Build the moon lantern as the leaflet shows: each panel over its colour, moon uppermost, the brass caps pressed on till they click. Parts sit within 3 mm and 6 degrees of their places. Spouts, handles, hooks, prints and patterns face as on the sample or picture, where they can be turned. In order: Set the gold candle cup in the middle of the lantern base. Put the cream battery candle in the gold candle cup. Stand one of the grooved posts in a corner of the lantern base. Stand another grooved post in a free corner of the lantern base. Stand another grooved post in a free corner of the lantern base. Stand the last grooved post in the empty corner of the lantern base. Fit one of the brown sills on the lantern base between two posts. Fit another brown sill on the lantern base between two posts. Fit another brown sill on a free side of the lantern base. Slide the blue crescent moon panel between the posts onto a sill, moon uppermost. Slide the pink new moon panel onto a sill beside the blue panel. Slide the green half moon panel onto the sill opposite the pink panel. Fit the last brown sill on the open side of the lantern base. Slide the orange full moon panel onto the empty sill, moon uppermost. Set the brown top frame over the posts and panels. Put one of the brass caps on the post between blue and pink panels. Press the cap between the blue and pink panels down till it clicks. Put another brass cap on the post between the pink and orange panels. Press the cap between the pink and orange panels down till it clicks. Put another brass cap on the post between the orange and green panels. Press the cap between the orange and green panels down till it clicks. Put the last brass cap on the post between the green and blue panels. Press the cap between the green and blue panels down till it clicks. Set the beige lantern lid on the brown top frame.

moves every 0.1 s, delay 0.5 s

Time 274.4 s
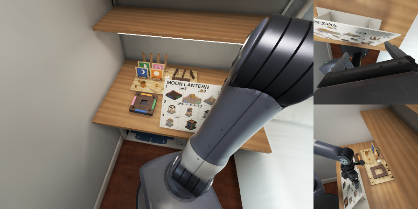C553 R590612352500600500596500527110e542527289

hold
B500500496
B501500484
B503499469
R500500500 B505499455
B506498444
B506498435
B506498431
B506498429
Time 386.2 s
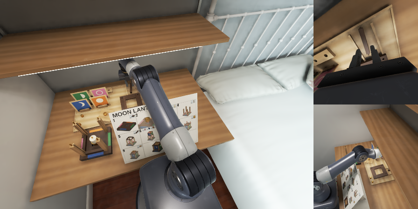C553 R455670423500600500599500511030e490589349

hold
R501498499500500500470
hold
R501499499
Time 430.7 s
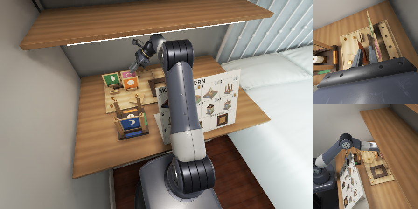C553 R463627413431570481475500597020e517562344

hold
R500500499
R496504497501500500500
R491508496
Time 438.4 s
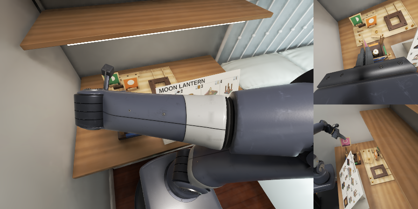C553 R461593330483569570597500523003e548526266

R500508501
R501511500
R501512500
hold
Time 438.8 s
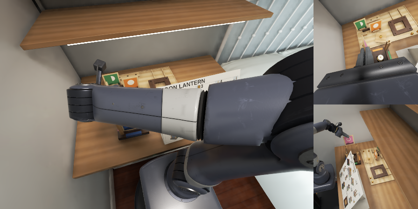C553 R455592337482566573597500524003e540525268

R501502500
hold
hold
R500503501
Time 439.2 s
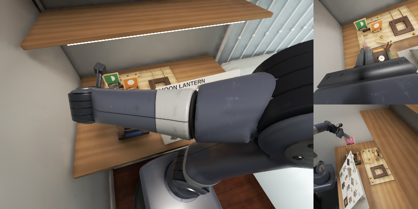C553 R454596337482565574597499524003e538524269

R500506501
hold
hold
hold
hold
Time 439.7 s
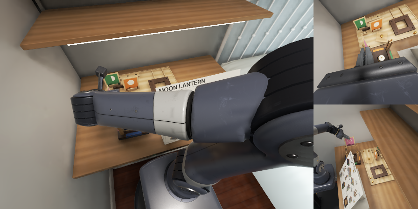C553 R454598337482565574597499524003e537524269

hold
R501500500
hold
R501500500
hold
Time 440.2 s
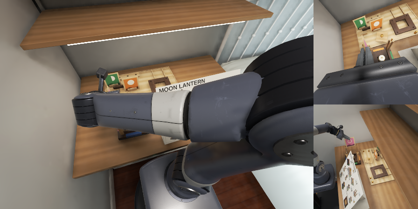C553 R454599337482565574597499524003e536524269

hold
R501500498
R502500496
hold
R501499499
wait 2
R500503500
R500506499
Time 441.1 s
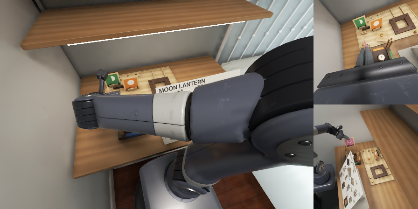C553 R454600336482565574597499524003e536524269

hold
R501501500
hold
hold
R500504503498500500500
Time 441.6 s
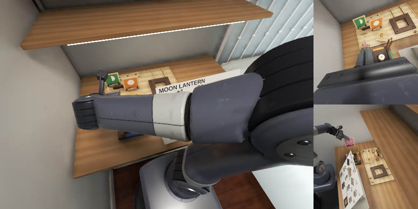C553 R454600336482565574597499524003e536524269

R500508505496500499500
R500508505495500499500
R500506504
R501507502498500500500
R501510501
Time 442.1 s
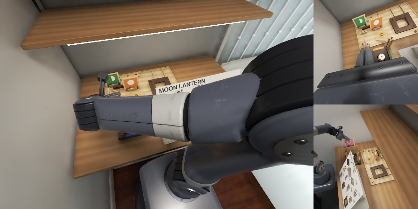C553 R454601336482565573597500525003e536524270

R501515501
R501522501500501500500
R501529501
R501533501500501500500
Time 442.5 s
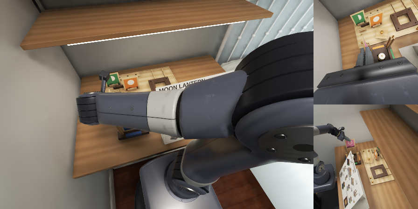C553 R454605338482569570597500524003e533524270

R501531501
R501525501499501500500
R501518501
R501513500
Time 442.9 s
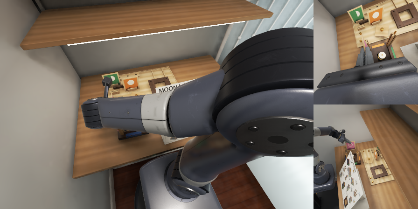C553 R454611338483570569597500524003e529524272

R501506500
hold
hold
R501501500500500500513
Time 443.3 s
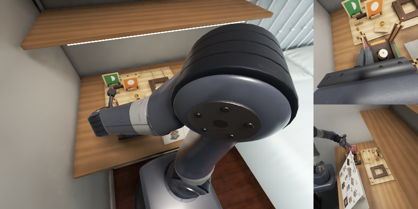C553 R454625339484571569597500522003e520525275

hold
hold
hold
hold
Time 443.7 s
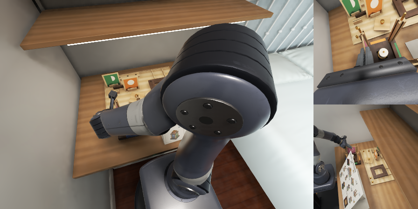C553 R454628339484571569597500522003e517525277

hold
R502492496
R503485491
R503479487501499500500
R502477487501498501504
R496476494502497503500
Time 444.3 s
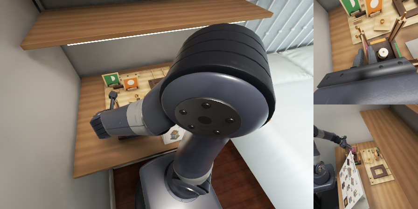C553 R454628339484571569597500522016e517525277

R488478503503495505500
R478482514503494506500
R471487523503493506500
R464492530504492506500
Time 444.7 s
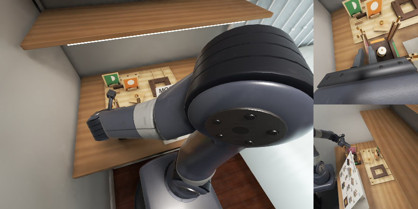C553 R455621334483570570597500523016e523524274

R461494533504492506500
R460496535504491505500
R460495535504491505500
R460492535504489506500
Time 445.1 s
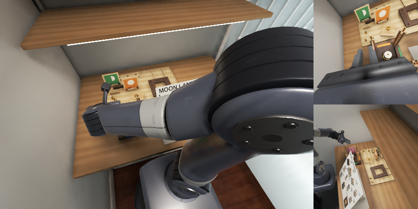C552 R448612338473565570595506531020e528524272

R461489535505487507500
R463488536506485506500
R466489536506484505500
R471491536505483504500
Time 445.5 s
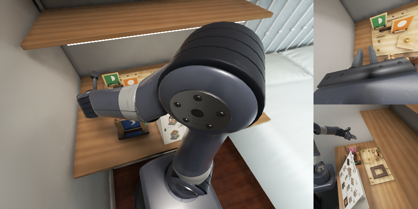C553 R431610352459559570590511543020e516525278

R475493537505482502500
R481497537505482501500
R487502537504482499500
R496507534503482498500
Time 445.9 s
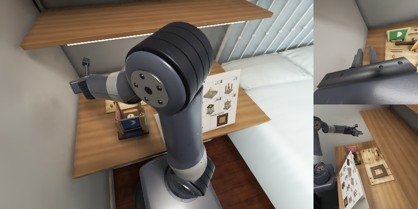C553 R414606368441550564578514561020e506529288

R503511533503482496500
R509514532503482495500
R513516530502483495500
R516517528502483494500
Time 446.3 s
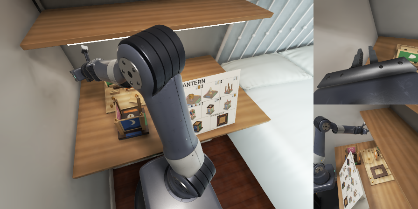C553 R404605383425544549559510580020e499535301

R518517526502483493500
R519516522502484493500
R521515518502484492500
R522513513502484491500
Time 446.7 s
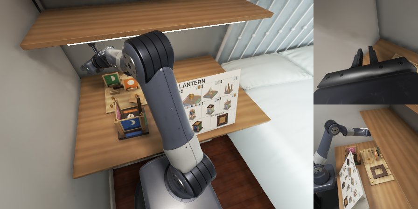C553 R406610398418549530536503593020e497543316

R524512510502485491500
R527511506502486490500
R529511505501486489500
R528509503500488489500
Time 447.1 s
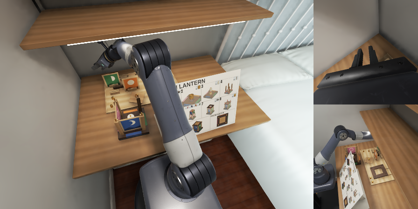C553 R414618409418557510511498599020e497554331

R527509503500490490500
R521505501500493492500
R515504501499495494500
R508501500
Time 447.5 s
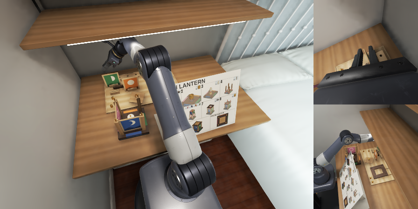C553 R424623413428569494488496599020e499564340

hold
hold
hold
hold
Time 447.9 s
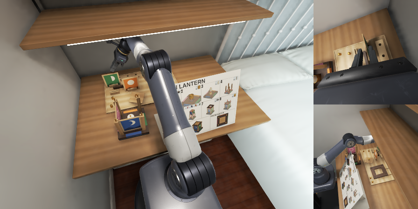C553 R435627414439578485474499597020e500570345

hold
R500498499
R500498498
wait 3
R497505499
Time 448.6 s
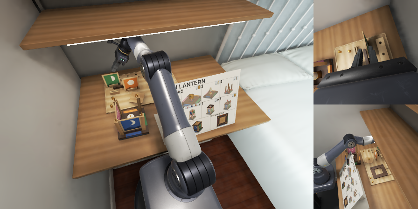C553 R436627414441579483473500596020e500572345

R492511498501500500500
R487516496
R486518496
R488516496
R492511497
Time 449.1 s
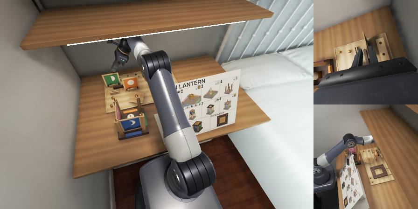C553 R436627414441579483473500596020e500571345

R496505498
hold
R501499499
R501499499500500500480
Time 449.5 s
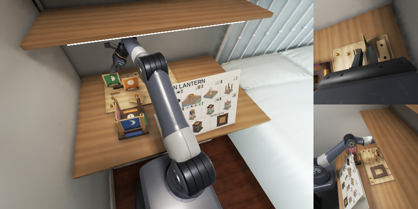C553 R430634413441579484473499596020e497574346

hold
hold
hold
hold
